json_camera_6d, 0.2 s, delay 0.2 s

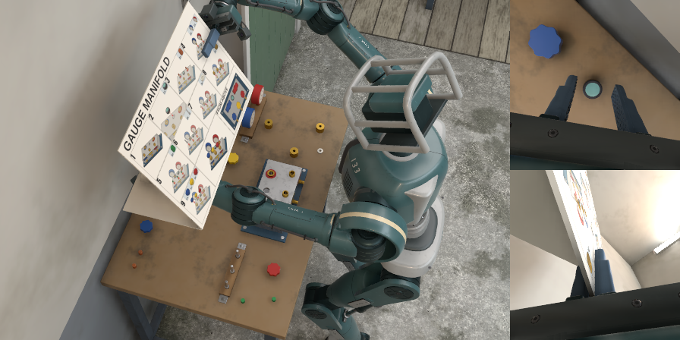R -118 -274 1527, -27 82 -51, 83 -7 -56, 3. L -299 90 2007, -27 56 78, -19 -83 52, 46. Base. Camera 1784, -1 -53 -85
{"right": {"position": [-0.118, -0.274, 1.527], "rotation": [0.493, 0.571, 0.657, 0.826, -0.070, -0.559], "gripper": 0.003}, "left": {"position": [-0.299, 0.090, 2.007], "rotation": [-0.943, 0.004, -0.332, -0.188, -0.830, 0.525], "gripper": 0.046}, "base": [0.000, 0.000, 0.000]}

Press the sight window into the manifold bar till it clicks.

{"right": {"position": [-0.118, -0.275, 1.526], "rotation": [0.490, 0.581, 0.650, 0.828, -0.076, -0.556], "gripper": 0.000}, "left": {"position": [-0.295, 0.095, 2.016], "rotation": [-0.943, 0.004, -0.333, -0.189, -0.831, 0.524], "gripper": 0.046}, "base": [0.000, 0.000, 0.000]}
